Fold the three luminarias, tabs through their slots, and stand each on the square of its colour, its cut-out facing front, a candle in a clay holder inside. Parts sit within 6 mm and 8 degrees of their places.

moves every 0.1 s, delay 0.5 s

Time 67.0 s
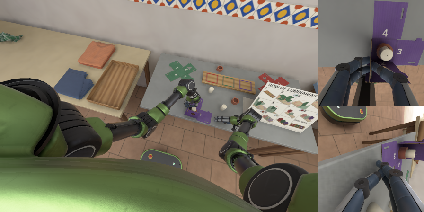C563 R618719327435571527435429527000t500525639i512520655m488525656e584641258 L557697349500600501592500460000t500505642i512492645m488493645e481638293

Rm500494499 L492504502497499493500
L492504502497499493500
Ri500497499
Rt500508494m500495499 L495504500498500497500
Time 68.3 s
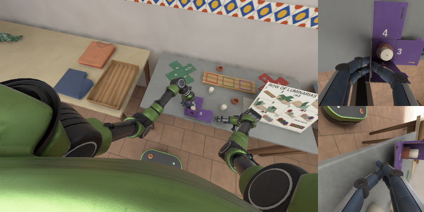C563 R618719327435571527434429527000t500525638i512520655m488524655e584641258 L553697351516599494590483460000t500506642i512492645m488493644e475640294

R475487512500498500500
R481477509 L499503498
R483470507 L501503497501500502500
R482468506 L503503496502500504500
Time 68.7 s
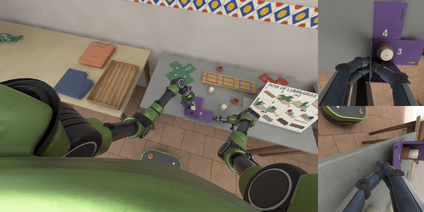C563 R615720329435571527434429526000t500526639i512521654m488525656e583641259 L553697351516599494590483460000t500506642i512492645m488493644e475640294

R479469507m500493498 L505503496502500506500
R476472508i500497499m500494499 L506502496502500507500
R473476510m500495499 L507502496503500507500
R472479510t500508495m500495499 L507502496503499507500
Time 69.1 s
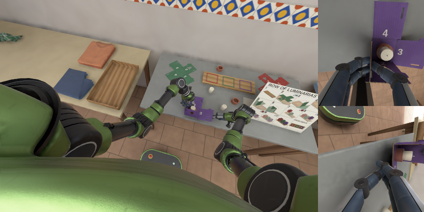C563 R607715332434571525434430525000t500525639i512520655m488524656e579642258 L553697351516599494590483460000t500506642i512492645m488493644e475640293

R474485509t500507494 L507502496503499507500
R478489508 L506502497502500506500
R482494506i500496500m500494500 L504502498502500504500
R484496505t500507494
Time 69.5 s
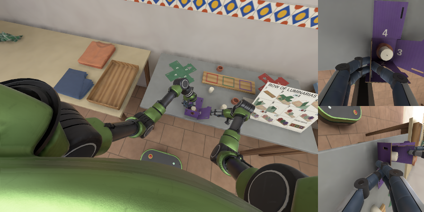C563 R599704336435571525433430525000t500525638i512520655m488524656e574645256 L555697350508600497591491460000t500506642i512492645m488493644e478639294

R486497504
R487497504m500495499
R490498503t500508494i500497499
R495499501t500508495
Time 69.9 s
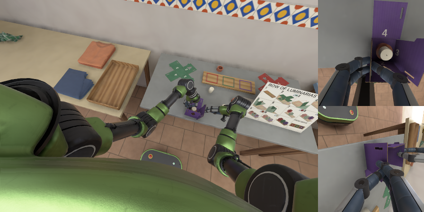C563 R591700339434571525434430525000t500526638i512520655m488524656e571645255 L557697350501600500591499459000t500506642i512492645m488493644e481638294

R504498498m500496500 L499501499
R512496495t500507494i500497499m500496500 L499500499
R521493492m500495500
R526491489i500496500
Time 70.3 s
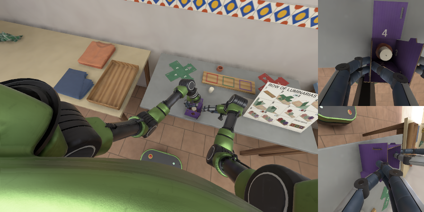C563 R587699340434571525434430525000t500525639i512520655m488523656e570645255 L557697349500600501592500460000t500506642i512492645m488493644e481638294

R526491489t500507493 L499500499
R521492491i500496501m500494499
R513495494
hold
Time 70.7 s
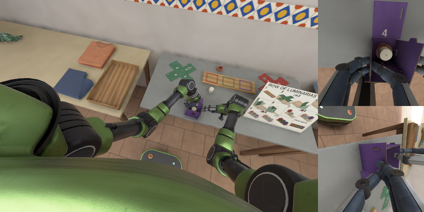C563 R589698339434571525434429525000t500526638i512521655m488525656e570645255 L557697349500600500592500460000t500506642i512492645m488493645e481638294

Rt500508494i500497499m500495499
hold
hold
Ri500497499 Lt500490495i500510495m500509496
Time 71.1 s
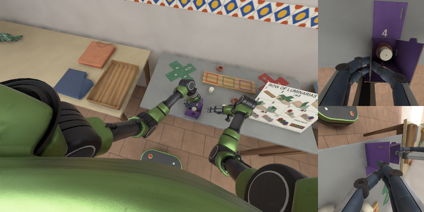C563 R598695336434571525434429525000t500525638i512521656m488523656e573645255 L557697349500600500592500460000t500506642i512492645m488493645e481638293

Rt500508495i500497499 Lt500501500i500501500m500501500
Ri500496498m500495500 Lt500502500i500499500m500499500
Lt500503500i500498500m500497500
Ri500496499m500494500 Lt500503500i500496500m500496500
Rt500506494i500496500 Lt500509501i500492500m500492500
Lt500517502i500482501m500486501
Ri500496501m500493499 Lt500523502i500475501m500478501
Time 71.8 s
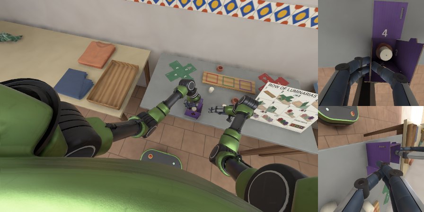C563 R599695335434571525434429525000t500526639i512520655m488524656e573645255 L557697349500600500592500460000t500507643i512491645m488492645e481638293

Rt500507493m500493498 Lt500527502i500471501m500473502
Rm500494499 Lt500530501i500476502m500469501
Ri500496499m500495499 Lt500528500i500473500m500473500
Rt500508494m500495499 Lt500529500i500471500m500470500
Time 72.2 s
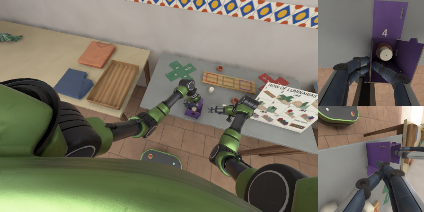C563 R598695335434571525434429525000t500526639i512521654m488526657e573645255 L557697349500600500592500460006t500511643i512488645m488489645e481638293

Lt500524500i500478500
Ri500497499 Lt500515500
Li500492499m500493500
Rt500507495i500496499 Lt500503499m500494499
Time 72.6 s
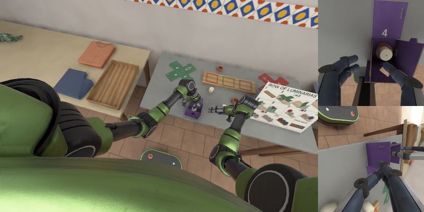C563 R599695335434571525434429525000t500525638i512521656m488523656e573645255 L557697349500600500592500460073t500546646i512456648m488456647e481638293

R502500500i500496499 L499497499i500497499
R510502502500502500500t500507495i500496498m500495500 L500492499503499499500
R521505505500504500500 L501485498507498497500
R534509507500506500500i500496499 L503478496512498495500
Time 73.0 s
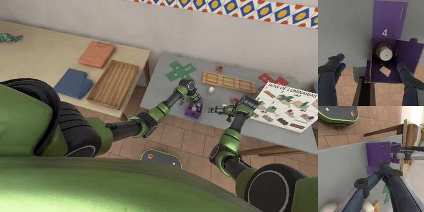C563 R598695335434571525434429525000t500525638i512520655m488523656e573645255 L557697349500600500592500460125t500573646i512430648m488431647e481638293

R544511509500507499500m500494500 L506475495515498494500t500494500i500505500m500505500
R548513510500508499500t500506494i500496500 L513480494518498493500
R546512510500508499500i500496501m500494499 L518487494520498492500i500505500m500505500
R537510508500507499500t500507493 L522494493520499492500t500499500i500500499m500501500
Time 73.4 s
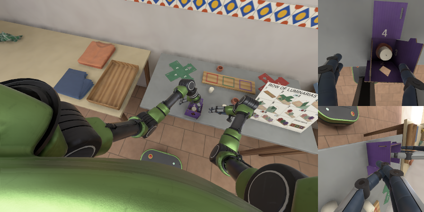C563 R601696336434571526434429526000t500526638i512520654m488524656e575644256 L557696349501600502592500460126t500575645i512426647m488427647e480639292

R526507505500505499500m500493498 L520499494518500492500t500495502i500504501m500504501
R514503502500503499500t500508494i500496499m500495499 L515506495514500494500t500498500i500501500m500501500
Rm500495499 L508513497509500496500t500493501i500505501m500505501
L503521498505500498500t500489502i500508502m500508502
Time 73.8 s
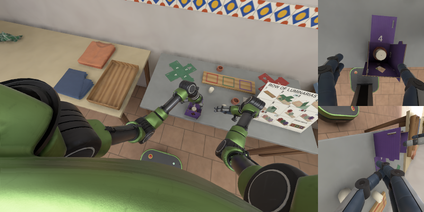C563 R615700339436571531437429531000t500526638i512520654m488525657e584639263 L561689348508598520593500463122t500570646i512431647m488431647e476643284

L500525499t500497499i500504499m500504499
Rt500507495i500496499 L500525499t500492499i500509499m500509499
Rm500494500 L499521499t500494498i500508498m500507498
L499512499t500491499i500510499m500510499
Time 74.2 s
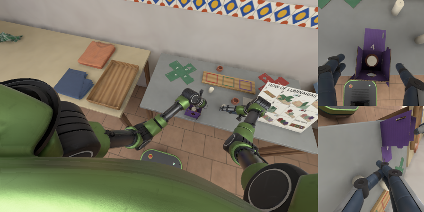C563 R624703341438571534438429535000t500525638i512520655m488523656e589636266 L567689347515591538593500463116t500566646i512433647m488434647e473645279

Ri500496498 Lt500498500i500502500m500502500
Ri500496499m500494500 Lt500494501i500504501m500504501
Rt500507494m500492499 Lt500489501i500507501m500507501
Ri500496500m500494499 Lt500488501i500508501m500508501
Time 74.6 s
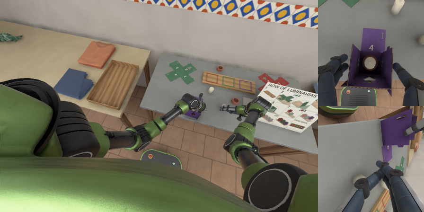C563 R624703341439571535438430535000t500526638i512520655m488524656e589636266 L568697347516590541593500463098t500558646i512442647m488442647e473645278

Ri500496501m500493499 Lt500486499i500511500m500511500
Rt500507493m500494499
Ri500496500 Li500511500m500511500
Rt500507494
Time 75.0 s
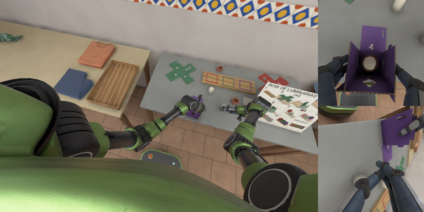C563 R624703341439571535438430535000t500526638i512520654m488525656e589636266 L568699347516590541593500463090t500554646i512447647m488447647e473645278

Ri500496499m500495499 L499497499
Rm500495498 L499489499
Ri500497499 L499483499500501500500
Rm500495499 L499481500500504500500
Rt500507495i500496498 L498484500500508500500
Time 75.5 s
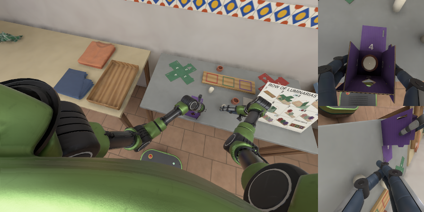C563 R624703341439571535438430535000t500525638i512521656m488524656e589636266 L568699347516590541593500463086t500552645i512448647m488448647e473645278

Rt500507495m500495500 L498490500500514500500
L497493501500519499500
Rm500494500 L497496501500522499500
Ri500496500 L497497502500524500500
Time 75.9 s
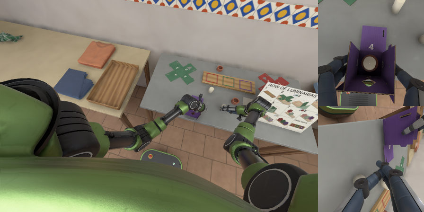C563 R624703341439571535438430535000t500526638i512521655m488523655e589636266 L568696347516590541593500463086t500552645i512448647m488448647e473645278

Rt500507494 L497497501500524500500
Ri500496501m500494499 L497497501500525500500
Rt500507493 L497497501500525500500
Rt500507494i500496500 L497496502500525500500
